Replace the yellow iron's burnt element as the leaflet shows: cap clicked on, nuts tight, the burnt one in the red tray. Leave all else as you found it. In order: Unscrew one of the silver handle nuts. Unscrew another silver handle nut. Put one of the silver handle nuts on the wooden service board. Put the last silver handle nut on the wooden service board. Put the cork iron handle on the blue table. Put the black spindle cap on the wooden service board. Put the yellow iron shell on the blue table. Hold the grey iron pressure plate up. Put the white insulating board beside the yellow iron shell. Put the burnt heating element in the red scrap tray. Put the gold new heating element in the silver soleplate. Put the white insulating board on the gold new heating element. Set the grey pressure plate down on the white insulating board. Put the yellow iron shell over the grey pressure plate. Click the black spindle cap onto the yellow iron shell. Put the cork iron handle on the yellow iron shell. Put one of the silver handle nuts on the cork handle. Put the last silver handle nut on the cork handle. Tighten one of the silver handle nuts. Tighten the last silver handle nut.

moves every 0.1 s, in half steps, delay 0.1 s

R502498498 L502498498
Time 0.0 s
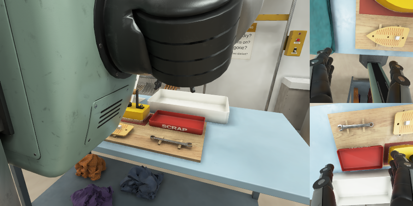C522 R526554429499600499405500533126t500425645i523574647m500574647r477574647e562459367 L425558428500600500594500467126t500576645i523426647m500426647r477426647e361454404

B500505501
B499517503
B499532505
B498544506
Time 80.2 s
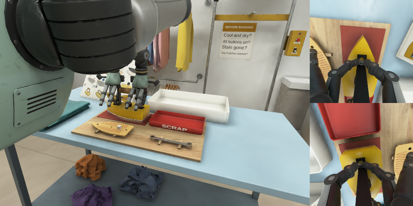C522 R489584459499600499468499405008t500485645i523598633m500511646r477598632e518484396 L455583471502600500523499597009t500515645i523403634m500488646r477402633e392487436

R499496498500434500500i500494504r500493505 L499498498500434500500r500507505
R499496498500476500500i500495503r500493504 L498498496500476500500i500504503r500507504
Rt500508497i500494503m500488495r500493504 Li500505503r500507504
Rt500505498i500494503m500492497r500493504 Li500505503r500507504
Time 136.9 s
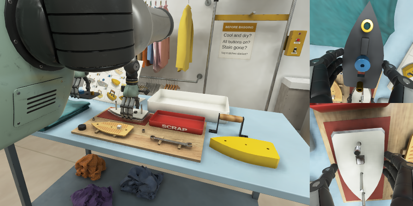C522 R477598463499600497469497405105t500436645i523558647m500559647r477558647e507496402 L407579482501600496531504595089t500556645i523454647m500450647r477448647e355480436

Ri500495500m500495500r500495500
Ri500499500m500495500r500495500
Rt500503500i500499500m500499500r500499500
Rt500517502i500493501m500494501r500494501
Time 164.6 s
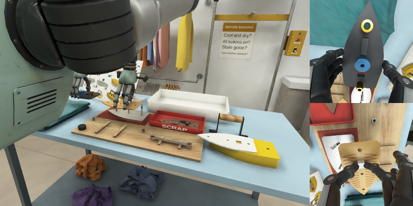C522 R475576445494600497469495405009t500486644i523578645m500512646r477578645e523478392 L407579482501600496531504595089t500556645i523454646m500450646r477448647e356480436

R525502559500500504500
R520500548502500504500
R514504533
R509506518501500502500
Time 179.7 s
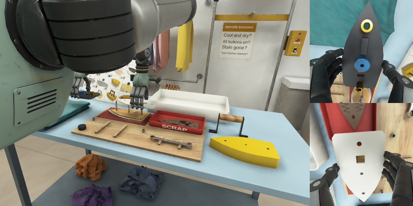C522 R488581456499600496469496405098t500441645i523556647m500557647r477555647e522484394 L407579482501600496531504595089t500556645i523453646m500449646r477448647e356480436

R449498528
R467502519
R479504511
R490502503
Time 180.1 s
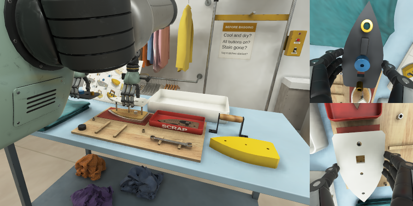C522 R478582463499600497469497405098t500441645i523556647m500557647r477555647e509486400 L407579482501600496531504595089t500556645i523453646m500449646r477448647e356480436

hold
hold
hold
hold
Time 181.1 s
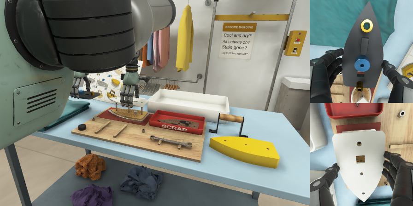C522 R477582463499600497469497405098t500441645i523556647m500557647r477555647e508487400 L407579482501600496531504595089t500556645i523453646m500449646r477448647e356480436

hold
R500502496
R500504496501498502500
R502508495
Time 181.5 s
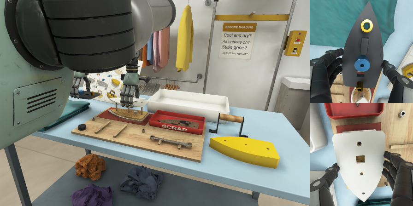C522 R477583463499600497469497405098t500441645i523556647m500557647r477555647e508487400 L407579482501600496531504595089t500556645i523453646m500449646r477448647e356480436

R502508495
R502510495
R500510496
R500508496
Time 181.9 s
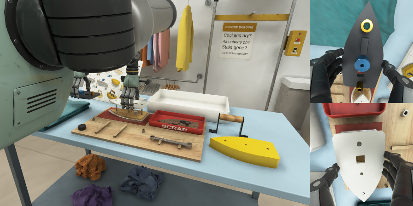C522 R477585463499600497470497405098t500441645i523556647m500557647r477555647e509489400 L407579482501600496531504595089t500556645i523453646m500449646r477448647e356480436

hold
hold
hold
R503510496
R503524496
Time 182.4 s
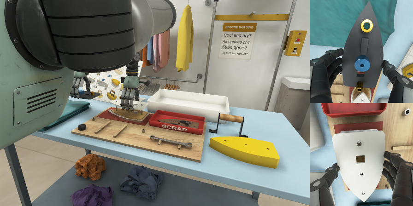C522 R477586463499600497470497405098t500441645i523556647m500557647r477555647e508489401 L407579482501600496531504595089t500556645i523453646m500449646r477448647e356480436

R502532495
R501532497
R500528496
R502522495
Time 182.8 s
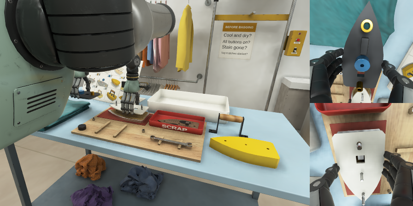C522 R477593463498600497470497405098t500441645i523556647m500557647r477555647e508494401 L407579482501600496531504595089t500556645i523453646m500449646r477448647e356480436

R502516495
R500512496
R501506497
hold
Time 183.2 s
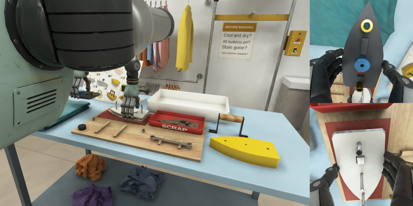C522 R477597463499600497470497405098t500441645i523556647m500557647r477555647e507496402 L407579482501600496531504595089t500556645i523453646m500449646r477448647e356480436

hold
Rt500528500i500485501m500485501r500485501
R503498496t500510501i500495501m500495501r500495501 L504492496
Rt500499500i500501500m500501500r500501500 L516490492
R503496496 L532490488
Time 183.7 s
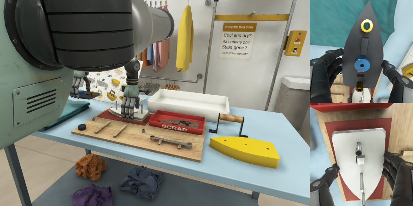C522 R477597463499600498470497405099t500440645i523557647m500557647r477555647e507496402 L407579482501600496531504595089t500556645i523453646m500449646r477448647e356480436

R502486495t500499500i500501500m500501500r500501500 L554490482
R502472495 L569492476
R500454496t500498500i500503500m500503500r500503500 L580490473
R504442494t500494500i500506500m500507500r500507500e498466496 L582490472
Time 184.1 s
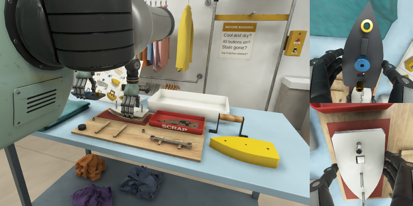C522 R478595463499600497470497405103t500438645i523558647m500559647r477557647e508495401 L417579479501600496531504595089t500556645i523453646m500449646r477448647e363481437

R513428487t500491500i500510500m500509500r500510500e511454490 L587490472
R530424476t500491500i500510500m500510500r500511500e529450481 L585492473
R558448459500502500500t500493500i500508500 L585492473
R580476446t500497500i500503500m500503500 L585492473
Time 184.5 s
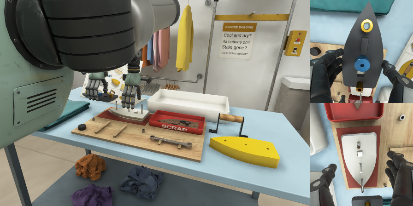C522 R480581461499600498470497405120t500430645i523568647m500568647r477567647e512485398 L436579475501600496530504595089t500556645i523453646m500449646r477448647e376482437

R593494440r500501500 L587490472e580506486
R593498440 L585490473e579506483
R593498440 L583492474501500497500e580510480
R589498441 L579492474e582514476
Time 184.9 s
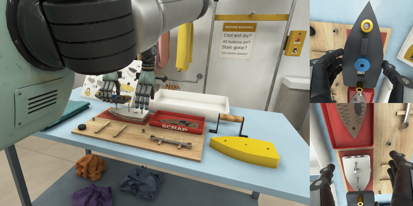C522 R499578450499600498470498405126t500428645i523571647m500571647r477571647e531481388 L454579469501600495531504595089t500556645i523453646m500449646r477448647e392483435

R590498439 L569492476e574512474
R588498440 L557492480e565512474
R589498441 L540496486e552514478
R587498442 L524498490e533512486
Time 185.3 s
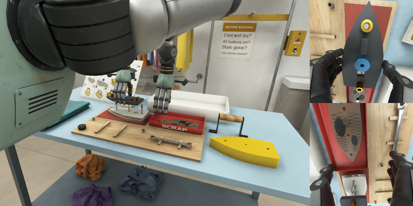C522 R520578438498600498470498405126t500427645i523571647m500571647r477571647e546480374 L470579465501600495530504595089t500556645i523453646m500449646r477448647e407486430

R587498442 L506498495e521510492
R586498441 Le509502495
R586496441
R589496441501502497500
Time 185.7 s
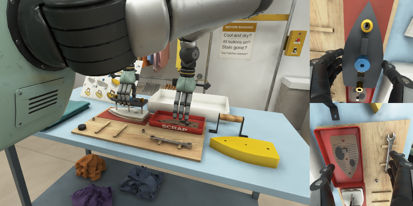C522 R537578428498600498470498405126t500427645i523571647m500571647r477571647e557481360 L474580464501600495530504595089t500556645i523453646m500449646r477448647e411487429

R589498441
R587498442
R586498441500500500500e519506448
R588496440 L496492497500498500500
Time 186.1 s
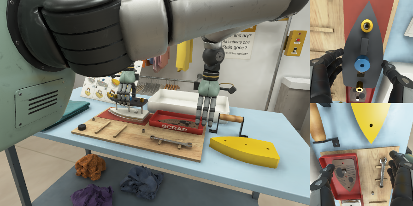C522 R560578414499600499469498405126t500427645i523571647m500571647r477571647e564483345 L474580464502600495530504595089t500556645i523453646m500449646r477448647e410487429

R588496440
R587498442
R584498444
R575500449
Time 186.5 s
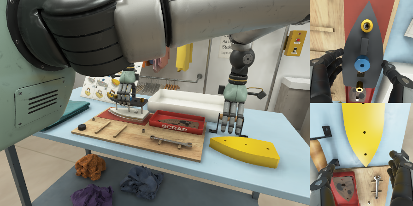C522 R580578402498600499469498405126t500427645i523571647m500571647r477571647e568485333 L474580464502600495530504595089t500556645i523453646m500449646r477448647e411487429

R558510459
R543522469
R524528481
R507524492
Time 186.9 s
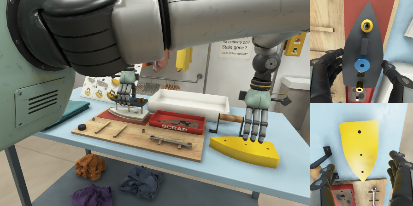C522 R594581394498600499469498405126t500427645i523571647m500571647r477571647e569488329 L474580464502600495530504595089t500556645i523453646m500449646r477448647e411487429

R498512496
hold
L496490497
hold
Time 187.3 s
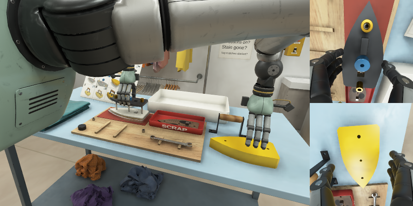C522 R595585393499600499469498405126t500427645i523571647m500571647r477571647e569490329 L474580464502600495530504595089t500556645i523453646m500449646r477448647e411487429

hold
R497498499
L495492498
L493494499
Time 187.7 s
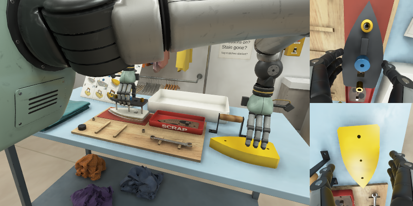C522 R595585393499600499469498405126t500427645i523571647m500571647r477571647e569490329 L474580464502600495530504595089t500556645i523453646m500449646r477448647e411487429

hold
L494492496
hold
L496490497
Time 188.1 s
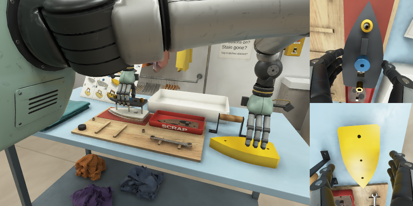C522 R595585393499600499469498405126t500427645i523571647m500571647r477571647e569490329 L473580464502600495530504595089t500556645i523453646m500449646r477448647e410487429

R496504497
R495518498501502497500 L499494498502500499500
R495530498 L501496497504500498500
R496538497e501524515 L499498498
